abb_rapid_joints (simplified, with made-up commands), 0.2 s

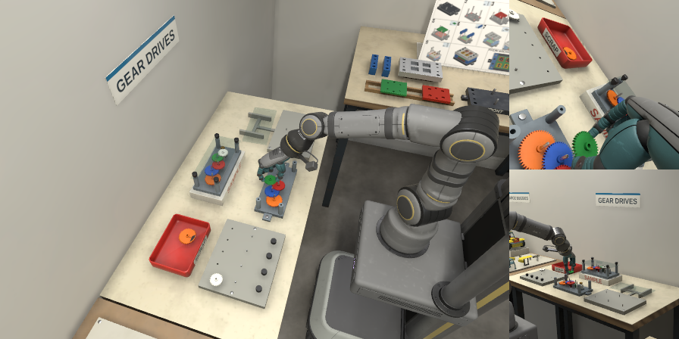R joints 57 -9 50 120 37 36 -48, 462 22 83, 0 0 -100, 95 30 0, 17, tips 13 19 104, 13 58 105, 6 38 53. Torso joints 386. Base. Camera 317 586 791, 21 -62 -75, -95 -31 -1
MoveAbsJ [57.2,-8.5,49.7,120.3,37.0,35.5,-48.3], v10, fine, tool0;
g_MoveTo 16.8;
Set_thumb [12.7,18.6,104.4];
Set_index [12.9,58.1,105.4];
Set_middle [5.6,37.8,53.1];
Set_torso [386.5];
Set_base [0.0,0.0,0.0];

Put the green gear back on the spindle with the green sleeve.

MoveAbsJ [57.9,-6.9,44.0,121.7,39.9,36.5,-57.3], v200, fine, tool0;
g_MoveTo 1.6;
Set_thumb [13.9,35.3,100.4];
Set_index [14.5,42.2,101.2];
Set_middle [5.6,37.9,53.0];
Set_base [-0.1,0.0,0.0];
